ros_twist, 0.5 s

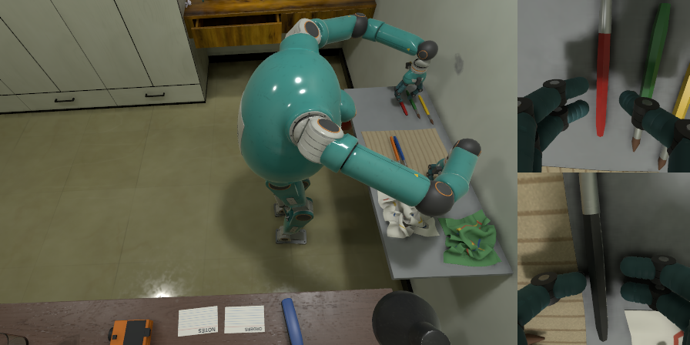R 504 -204 834, -1 0 -100, 2 -100 0, 26, tips 0 -22 129, 12 21 131, -12 21 131. L 509 231 875, 1 -2 -100, 100 5 1, 26, tips 0 22 145, 12 -21 147, -12 -21 146. Base. Camera -124 -741 1840, -3 53 -85, 100 -2 -5

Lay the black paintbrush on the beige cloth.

right_twist: {linear: {x: 0.000, y: -0.008, z: -0.010}, angular: {x: 0.00, y: 0.00, z: 0.00}}
right_gripper: {position: 0.026}
right_thumb: {thumb_x: 0.000, thumb_y: 0.000, thumb_z: 0.000}
right_index: {index_x: 0.000, index_y: 0.000, index_z: 0.000}
right_middle: {middle_x: 0.000, middle_y: 0.000, middle_z: 0.000}
left_twist: {linear: {x: 0.000, y: 0.000, z: 0.000}, angular: {x: 0.00, y: 0.00, z: 0.00}}
left_gripper: {position: 0.026}
left_thumb: {thumb_x: 0.000, thumb_y: 0.000, thumb_z: 0.000}
left_index: {index_x: 0.000, index_y: 0.000, index_z: 0.000}
left_middle: {middle_x: 0.000, middle_y: 0.000, middle_z: 0.000}
cmd_vel: {linear: {x: 0.000, y: 0.000}, angular: {z: 0.000}}
